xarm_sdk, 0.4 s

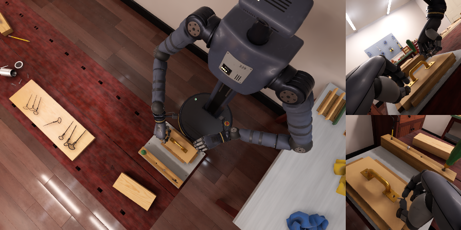R 464 -72 927, -15 40 -90, 93 36 0, 0, tips 18 36 106, 19 57 108, 6 44 67, -10 40 61, -21 40 55. L 391 81 952, 57 -35 -74, -63 39 -67, 2, tips 15 -38 124, 21 -55 125, 4 -55 125, -12 -56 121, -28 -58 109. Base. Camera 601 64 2089, -21 -17 -96, -65 76 1
right.set_servo_cartesian([463.6, -71.6, 927.3, -179.9, -25.2, 111.0])
right.set_gripper_position(0)
right.move_thumb(17.6, 36.3, 105.8)
right.move_index(18.6, 56.5, 107.5)
right.move_middle(6.4, 43.6, 67.5)
right.move_ring(-9.6, 40.5, 60.5)
right.move_little(-21.2, 39.9, 54.7)
left.set_servo_cartesian([391.1, 81.2, 951.6, -138.1, 0.0, -122.0])
left.set_gripper_position(20)
left.move_thumb(15.1, -38.0, 124.1)
left.move_index(20.9, -55.5, 125.4)
left.move_middle(4.0, -55.1, 125.4)
left.move_ring(-12.4, -55.7, 121.5)
left.move_little(-27.6, -58.2, 109.2)
base.move(0.0, 0.0, 0.0)

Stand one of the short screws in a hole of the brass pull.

right.set_servo_cartesian([463.8, -71.5, 933.4, -179.8, -25.2, 111.0])
right.move_thumb(17.8, 37.1, 105.2)
right.move_index(18.6, 55.1, 106.3)
right.move_middle(6.3, 43.5, 68.1)
right.move_ring(-9.7, 41.0, 60.1)
right.move_little(-20.6, 39.6, 55.1)
left.set_servo_cartesian([391.1, 81.4, 951.6, -138.1, 0.0, -122.0])
